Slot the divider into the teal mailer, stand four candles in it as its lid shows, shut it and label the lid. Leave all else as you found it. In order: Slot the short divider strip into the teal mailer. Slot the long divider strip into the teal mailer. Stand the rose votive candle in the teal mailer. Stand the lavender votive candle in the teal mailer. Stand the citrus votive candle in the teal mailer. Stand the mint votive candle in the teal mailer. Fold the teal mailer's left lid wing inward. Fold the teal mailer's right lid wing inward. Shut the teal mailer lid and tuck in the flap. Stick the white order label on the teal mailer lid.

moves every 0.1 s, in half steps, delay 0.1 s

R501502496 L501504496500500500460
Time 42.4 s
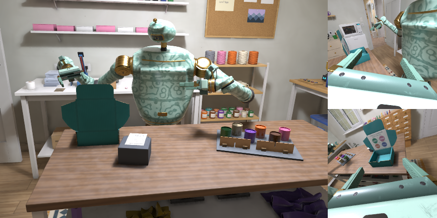C518 R381576586549532419413518454110e387602675 L526572563406513533535532588110e619591596

L502500492502496498460
L505494487505490497460
L511484478510478494460
L518476467515468489469
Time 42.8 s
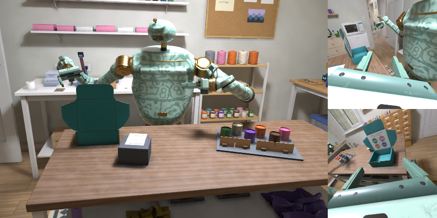C518 R381576586549532419413518454110e387602675 L526571562405514528531529591041e619591597

L521470462518460485500
L522468456520456486500
L524468456520454486500
L526468457520454484500
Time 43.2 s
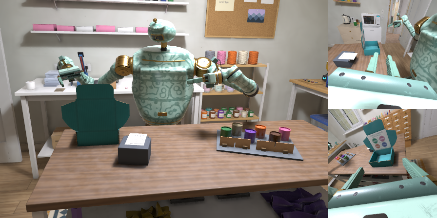C518 R381576586549532419413518454110e387602675 L531564554403522501505514599025e625583601

L526468457520454484500
L526468457520454486500
L528470457520454484500
L530472458520454484500
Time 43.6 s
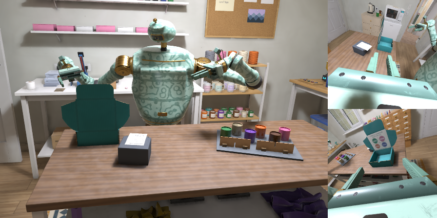C518 R381576586549532419413518454110e387602675 L536557545411536473472502596025e630572603

L530476458522454484500
L530480459521454486500
L532482460520454486500
L533484460520454484500
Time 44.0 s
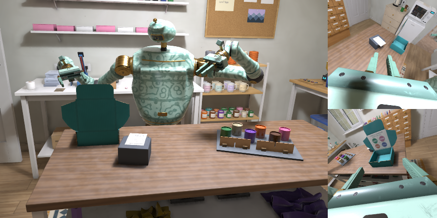C518 R381576586549532419413518454110e387602675 L543552537429552452441493580025e629563600

L533486462520454484500
L533486462520454484500
L533486464520454482500
L533488464520454482500
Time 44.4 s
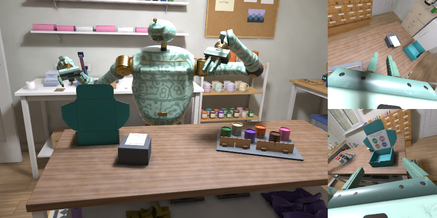C518 R381576586549532419413518454110e387602675 L550548529455567441417492555025e625553594

L532488466520456484500
L531488470518458485500
L526490475515464487500
L516494483512476490500
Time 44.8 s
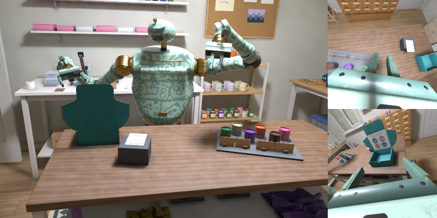C518 R381576586549532419413518454110e387602675 L557545523483579441403497524025e618542588

L508498490508486494500
hold
L501504496
hold
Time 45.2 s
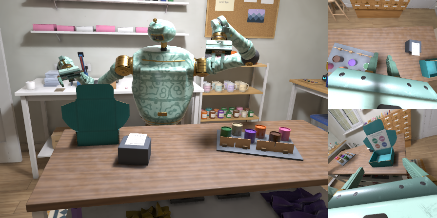C518 R381576586549532419413518454110e387602675 L559544522491582443401500515025e614536586

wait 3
L499504494
L499506494
hold
hold
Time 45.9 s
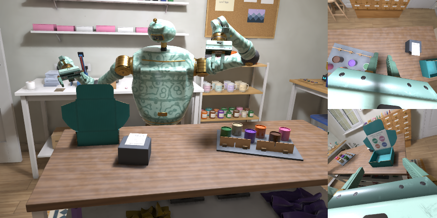C518 R381576586549532419413518454110e387602675 L558544521491582443401500516025e614537585

hold
R501502494
R502502484500498498500
R504500464499496496500 L501502496
R509496441497494493500e482506463
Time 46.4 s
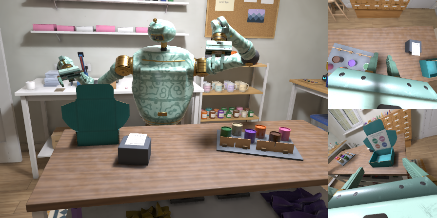C518 R381576585550532419413518454110e386602674 L558544521491582443401500516025e614537585

R518490420497492493500e471504444
R523484405499490494500e464498431
R530476392499490494500e459486419
R537468381501492496500e456474412
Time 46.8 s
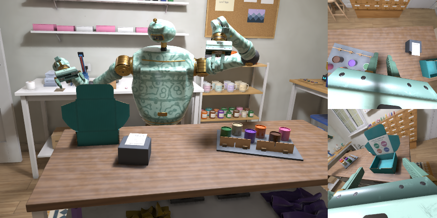C518 R384573569556528422417522448110e379601661 L558544521491582443401500516025e614537585

R542464378504494501500e457460408
R543458381505498505500e460444411
R540454386504502509500e466432423
R528454395505508513500e472420434
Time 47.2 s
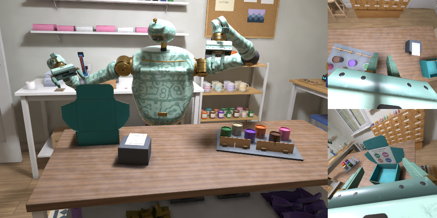C518 R393566544560531427420523444110e368591640 L558544521491582443401500516025e614537585

R513452407505516515500e477408448
R496450417502522517500e483402467
R477450429500526518500e489402485
R459450444498528518500e495408503
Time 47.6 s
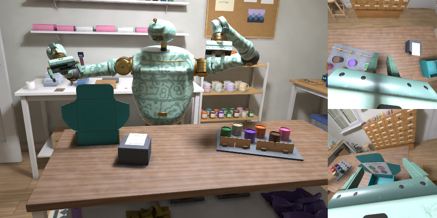C518 R395555525549540423413516453110e362568628 L558544521491582443401500516025e614537585

R450452458497528516500e502434509
R445454471495528513500e503452513
R445464480496524509500e502472517
R454470484496518507500e501488515
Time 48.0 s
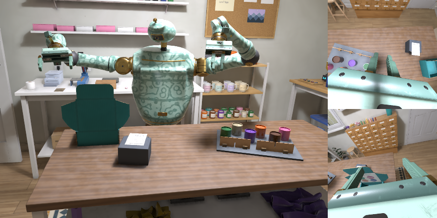C518 R385545517527543414404504472110e363548629 L558544521491582443401500516025e614537585

R468482487497512505500e499498512
R486490491e498506510
R496496489500502500500e497512503
Re498512502
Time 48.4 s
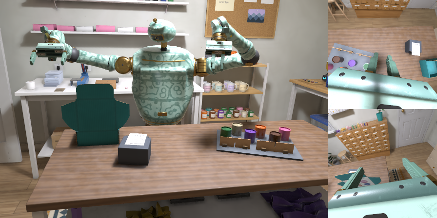C518 R378541517517542411402500481110e363544630 L558544521491582443401500516025e614537585

hold
hold
R500498492
hold
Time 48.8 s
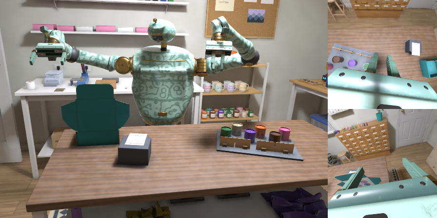C518 R378541517517542411402500481110e363544630 L558544521491582443401500516025e614537585

B499504499
B498511498
B498518497
B497525496
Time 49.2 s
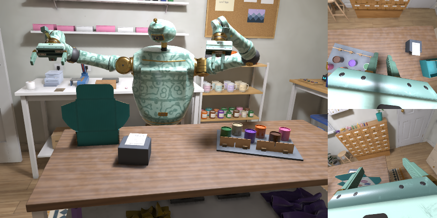C518 R378541518517542411402500482110e365544631 L559544521491582443401500516025e616537586

B496531495
B495538493
B495543492
B495548491
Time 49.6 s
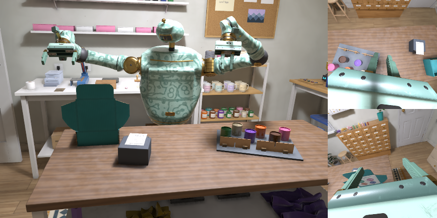C518 R390541521516542411401500483110e378544635 L571544522490582444402500517025e628537586

B495552491
R502498498 B494555491
R503498505 B492556491
R500500508 B491559490
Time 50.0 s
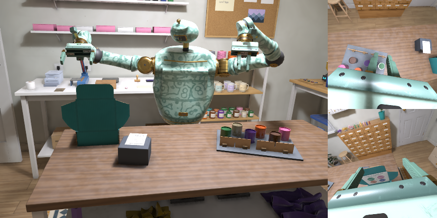C518 R408541526513542410401500486110e399546642 L589545522488582444402500520025e649536586

B491559489
R503502503 B492559489
B492558490
B492556491
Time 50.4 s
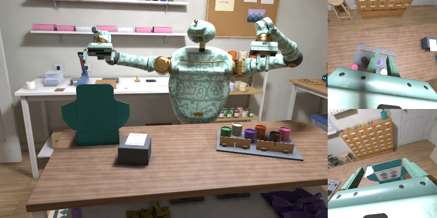C518 R430540533510542410401500489110e423548649 L611544524487582444403500523025e672536586

B492553491
B493549491
B494545492
B495540493
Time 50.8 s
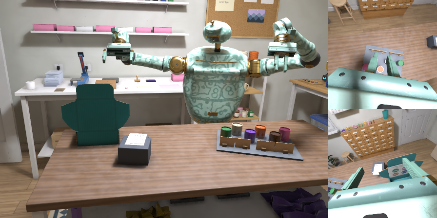C518 R450540539508542410400500491110e446548654 L630544525485582445403500526025e693536584

B495534494
B496527495
B497521496
B498514498
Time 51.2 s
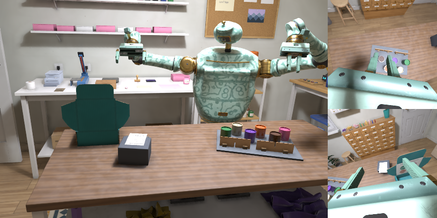C518 R463540542506542410400500493110e461548658 L643544524484582445404500528025e707536583

hold
hold
hold
hold
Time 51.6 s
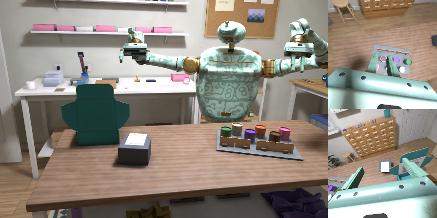C518 R466540543506542409400500494110e465548658 L646544524484582445404500528025e710536583

hold
hold
hold
hold
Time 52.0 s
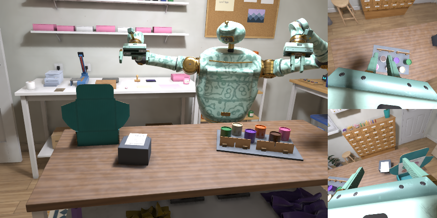C518 R466540543506542410400500494110e465548658 L646544524484582445404500528025e710536583

R500510500e500502500 L500510500e500504500
R500526498e500516498 L500526498e501516496
R500544498e500534498 L501544496502500500500e502534492
R498554498502500500500e502534502 L499554496e505544489
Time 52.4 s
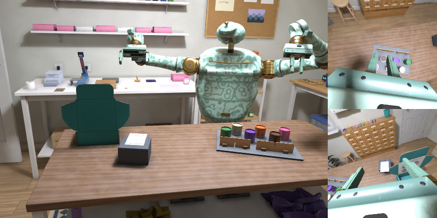C518 R466543542506542410400500494110e465550658 L645547524484582445404500528025e710538582

R500556500e505518513 L500556498e507546489
R501548504e507512516 L501546504e506540491
R501542506e507512514 L501542504e506536491
R501534504e510508512 L499534504e504532493
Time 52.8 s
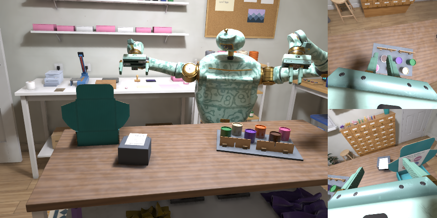C518 R466554542506543410400500494110e466556660 L645558523484582446404499528025e712548580

R501522506498500500500e510510508 L501522504498500500500e500526492
Re508502508 L503506507
L501498504
R501498504
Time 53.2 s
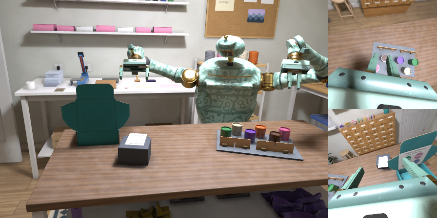C518 R466559542506542409400500494110e468557662 L645563524484582445404500528025e712554579

hold
hold
R500504500
R499502504e494520492
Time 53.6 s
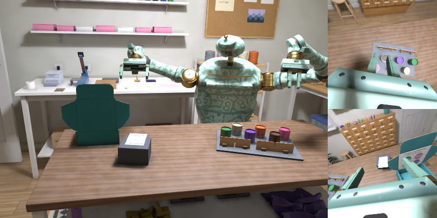C518 R466559543506542409400500494110e468557662 L645562524484582445404500528025e712553579

Re489536487
R498502502e489540487
Re491534486
Re492532488
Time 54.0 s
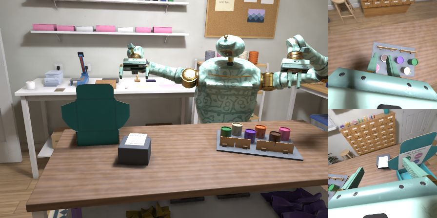C518 R466559543506542409400500493110e466563660 L645562524484582445404500528025e712553579

R502502500500500500460e493528484 L500502502500500500497
R511502488502496500460e491532465 L497504497500506500500
R523500472503492503460 L494508492500516498500
R540500448507486506460e493568384 L491516484501528496500
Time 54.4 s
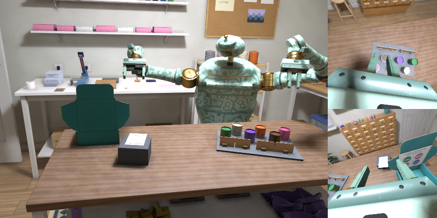C518 R467558542507542410400500492070e464569656 L645562524483582445405500530025e712554579

R560498425511478507463e508566346 L487522477503540497500
R577498411512474509500 L484528472503548497500
R588498409512470511500 L482534471501552496500
R595504415511468513500 L483540474501554496500
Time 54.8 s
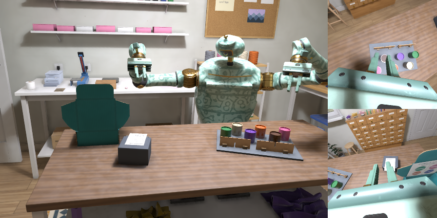C518 R479558527518549415403496477022e466580627 L642567519471584453416502555022e712558577

R599514422513466513500 L483548474503554497500
R604526429513466513500 L484556472503552497500
R606532438514466511500 L484562472501552494500
R609542451516466512500 L483568474501554494500
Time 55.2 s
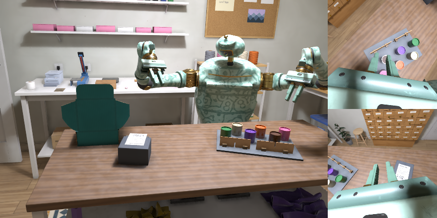C518 R501560509533560427413490452022e476576604 L638576513457585470445502583022e709563573

R611550463515464514500 L485572474501554496500
R612558474513464513500 L485580474501554496500
R610562486514466511500 L487584475501554494500
R607568497514466511500 L487582477501550494500
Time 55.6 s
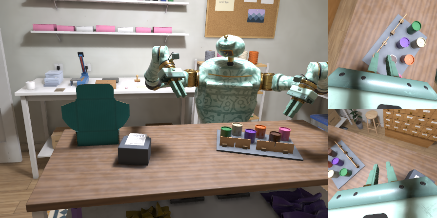C518 R525570500544572445430489430022e488573589 L635592507452587490482501598022e703568568

R605572507514468511500 L488578479501546496500
R603576517512470511500e544524467 L493562484501536496500
R603578525512470511500 L496542489498524498500
R599580532512470511500 L497522495498512498500
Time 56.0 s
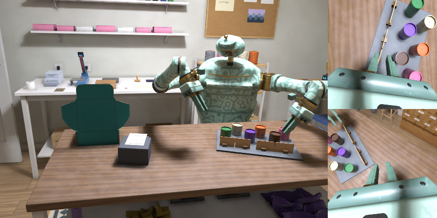C518 R548586501548580465450492414022e498576581 L633608503453588508516500599022e692572562

R596580540512472509500
R587580542510474508500 L500500502500500500500
R580574538510478508500
R563558530509482506500
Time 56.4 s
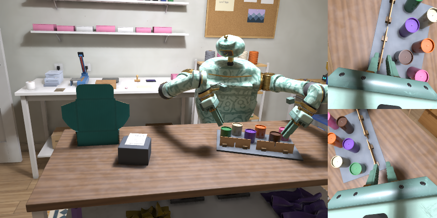C518 R568603509547586482469497405022e506582577 L632611502455588510521500598022e690572561

R542538522505488503500
R520520513
R505506505500498500500
hold
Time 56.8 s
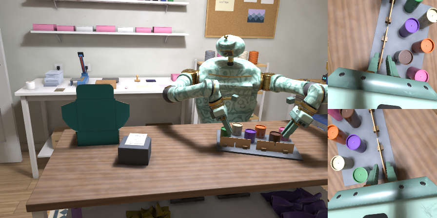C518 R578612513546588490478500402022e511586575 L632611502454588510521500598022e690572561

hold
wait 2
L502500502
L501500504
L501500504
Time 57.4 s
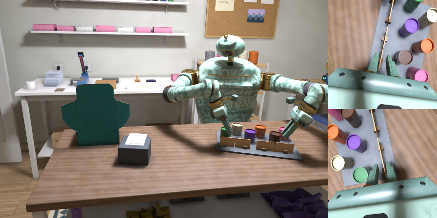C518 R578612513546588490479500402022e511586575 L632610502454588510521500598022e690572561

hold
hold
R502512500 L500510502
R504524501500498500500 L498522502
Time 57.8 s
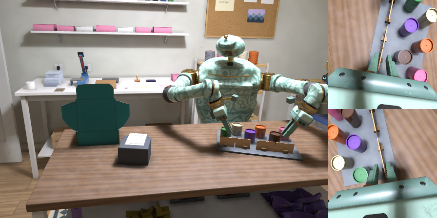C518 R578612513546588490479500402022e511586575 L633610502454588510521500598022e690572561

R506538499 L498538502
R506548499500498500500 L498546502500502502500
R504546501 L500546502
R500540502 L500538500
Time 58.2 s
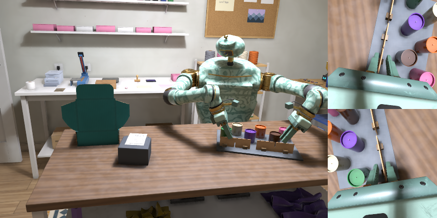C518 R579619513546588491480500402022e512589575 L632617502454588510522500598022e691576561

R498528502e502520502 L500526502
R500518502 L500516502
hold
hold
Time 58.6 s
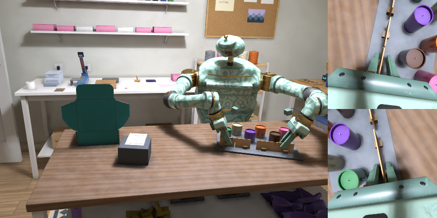C518 R579625513546588491480500402022e512594576 L632623502454588510522500598022e691580561

R500502502500500500493 L500500502498500500493
L500502500
R500502500500500500494
L500502502500500500494
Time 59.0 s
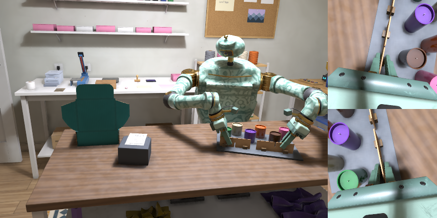C518 R579625513546588491480500402015e512594576 L632624502454588510522501598015e691580561

R500502502500500500497
L500502502500500500497
R500502502500500500497
L500502502500500500497
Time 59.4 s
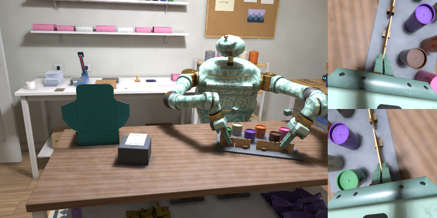C518 R579625513546588491480500402002e512594576 L632624502454588510522501598002e691580561

hold
hold
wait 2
R500496502 L500496500
R500488502 L500488502
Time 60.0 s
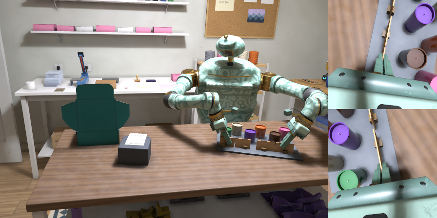C518 R579625513546588491480500402002e512594576 L632624502454588510522501598002e691580561

R500472502 L500472502
R499456504 L499458504
R493442511 L495444513
R483436523500498500500 L490436526500498500500
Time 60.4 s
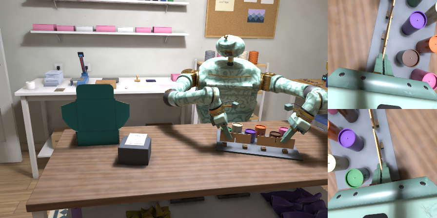C518 R579618514546588491480501402002e512591575 L632617503454588510522501598002e691577561

R463440545500496500500 L478442552500496500500
R442450565500496500500 L466452580502496500500
R428460582500496500500 L455462599502496500500
R420466591500496500500 L451472610502494500500
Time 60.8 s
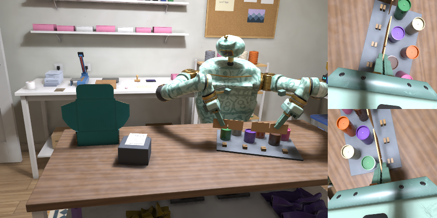C518 R569606524546588491482500402002e502585579 L626604515454588508519501598002e697572564

R419472595502494500500e418498566 L449480616502494500500
R419476597502494500500e425498571 L449482616502494502500
R417482596502494500500 L451486610502494502500
R415484598502494500500 L454490603502494500500
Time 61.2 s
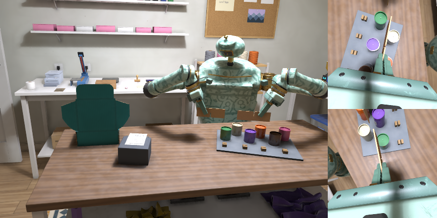C518 R552599544547588492485499401002e484585594 L616600539453588506514501599002e703573567

R420488593 L466496578
R428490584502496502500 L478500552502498500500
R444496565 L488502526
R464498543502496500500
